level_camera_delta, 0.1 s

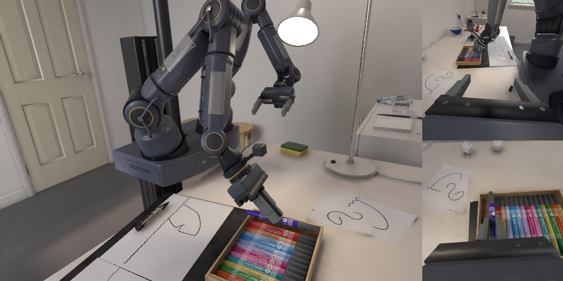R 125 381 520, 60 73 -32, -47 0 -88, 13. L 184 224 888, -51 41 -75, -81 4 58, 99. Camera 1179, -2 34 94, 100 7 0

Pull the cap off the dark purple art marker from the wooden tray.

R498482520500481500487 L509518482505503496467
